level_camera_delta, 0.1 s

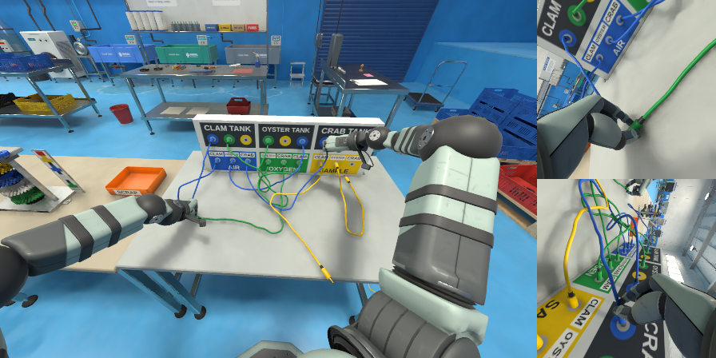R 237 390 616, -1 67 74, -100 -8 5, 0, tips 14 33 105, 15 48 106, 5 38 52, -9 35 47. L -278 553 408, -11 99 7, 2 7 -100, 2, tips 13 -30 104, 13 -50 105, 6 -38 53, -8 -36 46. Base. Head -27 41. Camera 1369, 0 66 75, 100 0 0

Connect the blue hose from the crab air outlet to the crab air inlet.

R500492502494501500500t501523490i502477488m500499501r500500500 L500500500500500500498t501482493i503519492m500500500r500500500 B500500500
